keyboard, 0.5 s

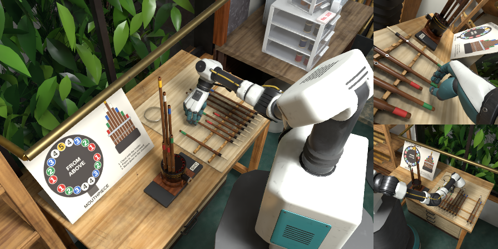R 40 1105 966, -3 100 -5, -62 -6 -79, 14, tips 15 32 124, 23 61 125, 7 61 126, -10 40 66, -22 39 59. Base. Camera 1136, 0 76 65, 100 0 0

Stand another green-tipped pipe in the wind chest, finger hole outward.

> f1 w1 x10 thumb 0 4 0 index 0 -6 0 middle 0 -6 0
